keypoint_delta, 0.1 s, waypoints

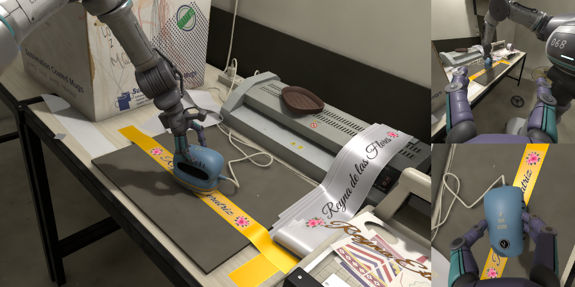R 8 446 640, 50 86 -7, -40 17 -90, 40, tips 0 -25 95, 8 26 97, -8 27 96. L -526 239 676, 95 7 -29, -30 2 -95, 83, tips 0 50 96, 8 -49 97, -8 -49 97. Camera 534, 6 55 83, 99 -10 0

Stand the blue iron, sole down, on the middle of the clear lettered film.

R479440501515495526489505470t500482500i500515499m500516500 L500500500
